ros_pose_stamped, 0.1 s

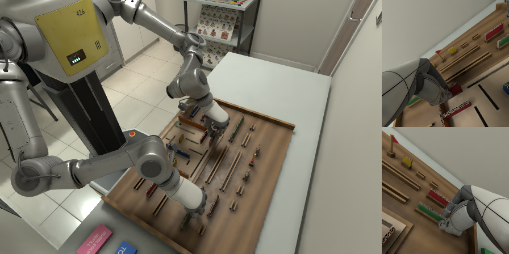R 736 -231 48, 0 0 -100, 100 0 0, 2, tips 16 37 134, 17 63 135, 7 47 80, -11 43 71. L 676 39 71, -6 -3 -100, -100 -1 6, 0, tips 17 -42 134, 18 -59 136, 7 -49 68, -11 -47 60. Base. Camera 865 -427 698, -35 55 -76, 86 50 -3
right_pose: {position: {x: 0.7364, y: -0.2308, z: 0.0476}, orientation: {x: -0.706, y: -0.708, z: 0.002, w: 0.001}}
right_gripper: {position: 0.0017}
right_thumb: {thumb_x: 0.0164, thumb_y: 0.0373, thumb_z: 0.1339}
right_index: {index_x: 0.0170, index_y: 0.0632, index_z: 0.1355}
right_middle: {middle_x: 0.0070, middle_y: 0.0472, middle_z: 0.0802}
right_ring: {ring_x: -0.0110, ring_y: 0.0432, ring_z: 0.0710}
left_pose: {position: {x: 0.6762, y: 0.0389, z: 0.0706}, orientation: {x: 0.712, y: -0.701, z: -0.011, w: 0.030}}
left_gripper: {position: 0.0000}
left_thumb: {thumb_x: 0.0172, thumb_y: -0.0421, thumb_z: 0.1341}
left_index: {index_x: 0.0179, index_y: -0.0587, index_z: 0.1355}
left_middle: {middle_x: 0.0071, middle_y: -0.0488, middle_z: 0.0676}
left_ring: {ring_x: -0.0110, ring_y: -0.0469, ring_z: 0.0601}
base: {forward: 0.0000, left: 0.0000, turn_left: 0.000}

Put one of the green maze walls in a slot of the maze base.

right_pose: {position: {x: 0.7364, y: -0.2300, z: 0.0463}, orientation: {x: -0.706, y: -0.708, z: 0.001, w: 0.001}}
right_gripper: {position: 0.0000}
right_thumb: {thumb_x: 0.0174, thumb_y: 0.0403, thumb_z: 0.1339}
right_index: {index_x: 0.0180, index_y: 0.0582, index_z: 0.1355}
right_middle: {middle_x: 0.0067, middle_y: 0.0472, middle_z: 0.0796}
right_ring: {ring_x: -0.0110, ring_y: 0.0434, ring_z: 0.0707}
left_pose: {position: {x: 0.6770, y: 0.0385, z: 0.0636}, orientation: {x: 0.712, y: -0.701, z: -0.019, w: 0.034}}
left_thumb: {thumb_x: 0.0182, thumb_y: -0.0532, thumb_z: 0.1299}
left_index: {index_x: 0.0199, index_y: -0.0462, index_z: 0.1308}
left_middle: {middle_x: 0.0071, middle_y: -0.0481, middle_z: 0.0677}
left_ring: {ring_x: -0.0110, ring_y: -0.0463, ring_z: 0.0605}
base: {forward: -0.0001, left: 0.0002, turn_left: 0.000}
